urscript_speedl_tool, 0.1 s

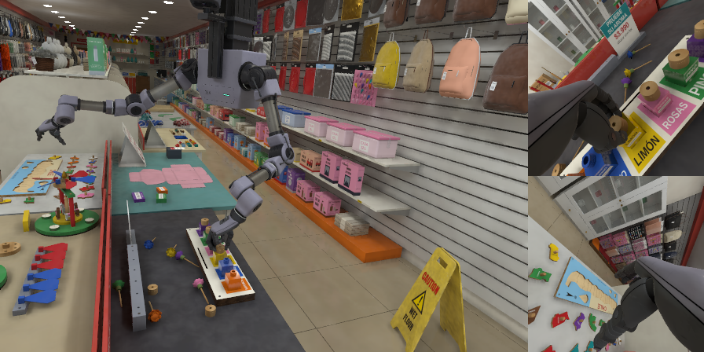R -1040 417 1743, -14 82 56, -99 -16 -2, 96, tips 15 -12 123, 26 105 124, 5 106 125, -16 106 122, -40 102 103. L -116 656 1209, 1 100 -1, 99 -1 12, 24, tips 15 -26 124, 22 -65 125, 5 -66 125, -12 -41 58, -27 -39 53. Base. Camera 745, 2 28 96, 100 -8 0

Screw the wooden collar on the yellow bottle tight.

speedl(in_tool([0.000, 0.000, 0.000, 0.00, 0.00, 0.00]), a=5) # right
rq_move(0) # right
set_thumb([0.000, 0.000, 0.000]) # right
set_index([0.000, 0.000, 0.000]) # right
set_middle([0.000, 0.000, 0.000]) # right
set_ring([0.000, 0.000, 0.000]) # right
set_little([0.000, 0.000, 0.000]) # right
speedl(in_tool([-0.004, -0.003, -0.002, 0.00, 0.00, 0.71]), a=5) # left
rq_move(229) # left
set_thumb([0.000, 0.000, 0.000]) # left
set_index([0.000, 0.000, 0.000]) # left
set_middle([0.000, 0.000, 0.000]) # left
set_ring([0.000, 0.000, 0.000]) # left
set_little([0.000, 0.000, 0.000]) # left
set_base([0.000, 0.000, 0.00])
